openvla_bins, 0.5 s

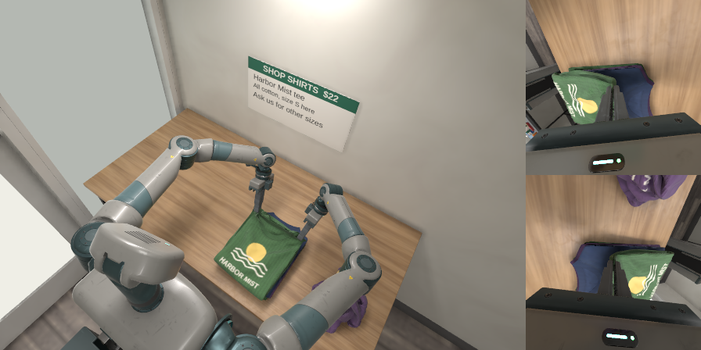R 164 260 1307, -36 74 56, -52 34 -78, 5. L -24 152 1385, -14 87 47, 53 -34 78, 4. Base. Camera 1319, 4 -63 -78

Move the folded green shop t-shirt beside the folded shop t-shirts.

133 134 149 127 127 129 0 133 134 149 127 127 129 0 128 128 128
